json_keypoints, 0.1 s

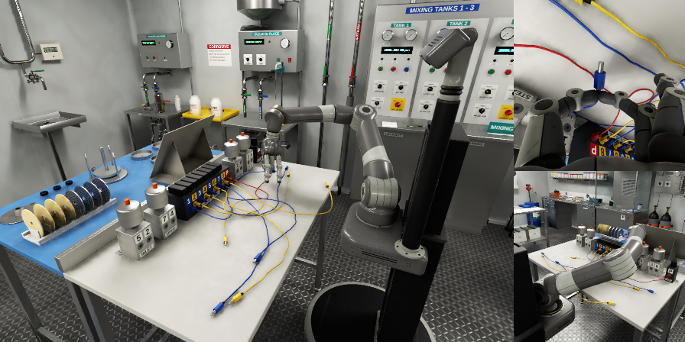R 585 -118 60, 10 15 -98, -67 74 5, 0, tips 0 -14 158, 30 100 174, 0 8 160, -30 100 174. Base. Camera 48 1048 668, 41 -81 -42, -90 -45 -2
{"arm": {"points": [573.6, -136.2, 178.5, 591.9, -125.3, 60.0, 578.4, -110.5, 60.9], "thumb": [0.0, -13.7, 157.6], "index": [30.3, 100.3, 173.7], "middle": [0.0, 8.0, 160.3], "ring": [-30.3, 99.6, 173.7]}, "base": [0.0, 0.0, 0.000]}

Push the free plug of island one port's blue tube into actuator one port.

{"arm": {"points": [569.8, -130.9, 176.4, 586.5, -117.6, 57.8, 570.9, -104.6, 58.8], "thumb": [0.0, -11.0, 156.0], "index": [30.3, 100.5, 172.9], "middle": [0.0, 3.2, 157.5], "ring": [-30.3, 100.5, 173.7]}, "base": [0.1, 0.0, 0.000]}
